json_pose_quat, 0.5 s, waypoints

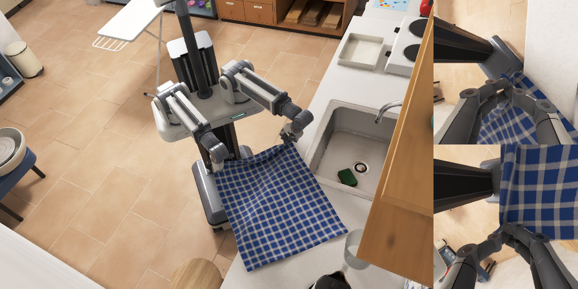R 362 -79 966, -40 -12 -91, 92 -1 -40, 0, tips 0 -2 143, 12 2 146, -12 3 146. L 350 303 967, -38 -16 -91, 66 64 -39, 0, tips 0 7 145, 12 -3 146, -12 -3 147. Camera 1329 -107 2336, -62 4 -78, 28 94 -17
{"right": {"position": [0.362, -0.079, 0.966], "rotation": [0.101, -0.686, -0.696, 0.188], "gripper": 0.000, "thumb": [0.000, -0.002, 0.143], "index": [0.012, 0.002, 0.146], "middle": [-0.012, 0.003, 0.146]}, "left": {"position": [0.350, 0.303, 0.967], "rotation": [0.146, -0.397, -0.893, 0.156], "gripper": 0.000, "thumb": [0.000, 0.007, 0.145], "index": [0.012, -0.003, 0.146], "middle": [-0.012, -0.003, 0.147]}}

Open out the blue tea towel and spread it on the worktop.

{"right": {"position": [0.432, -0.101, 1.044], "rotation": [0.059, -0.683, -0.721, 0.096], "thumb": [0.000, 0.021, 0.127], "index": [0.012, -0.020, 0.133], "middle": [-0.012, -0.019, 0.133]}, "left": {"position": [0.408, 0.279, 1.045], "rotation": [0.075, -0.446, -0.889, 0.076], "thumb": [0.000, -0.021, 0.126], "index": [0.012, 0.019, 0.133], "middle": [-0.012, 0.021, 0.133]}}
